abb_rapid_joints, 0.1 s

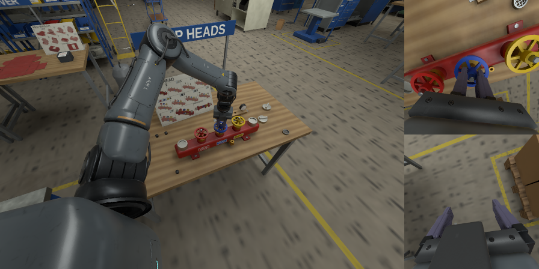R joints -29 18 -14 131 6 -71 17, 348 -219 848, 48 0 -88, 0 -100 0, 94. L joints -42 121 5 90 -49 23 -1, 429 581 983, 0 0 -100, 92 -38 0, 22. Torso joints 467. Base. Head 75 52. Camera 180 73 1594, 16 60 -78, 96 -26 0
T_ROB_R: MoveAbsJ [-28.9,18.0,-13.7,130.7,6.2,-71.5,16.6], vmax, fine, tool0;
T_ROB_R: g_MoveTo 94.0;
T_ROB_L: MoveAbsJ [-41.6,121.4,4.6,89.5,-48.7,23.0,-1.0], vmax, fine, tool0;
T_ROB_L: g_MoveTo 22.1;
Set_torso [467.0];
Set_base [0.0,0.0,0.0];
Set_head [74.8,51.6];

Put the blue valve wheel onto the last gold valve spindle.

T_ROB_L: g_MoveTo 36.1;
Set_base [0.1,0.0,0.0];
Set_head [74.7,51.6];
